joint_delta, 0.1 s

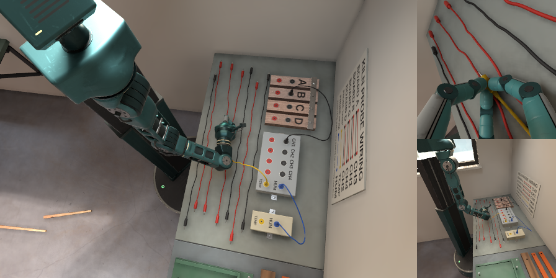R joints -30 -5 63 84 -99 57, 118 273 19, -50 58 -64, 42 -49 -76, 5, tips 0 -9 153, 10 6 150, -10 6 150. Torso joints 791. Base. Camera 550 -42 1247, -33 15 -93, 70 70 -14

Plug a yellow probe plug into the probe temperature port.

R498502495499503497519t500503498i466480467m533481469 B500500500
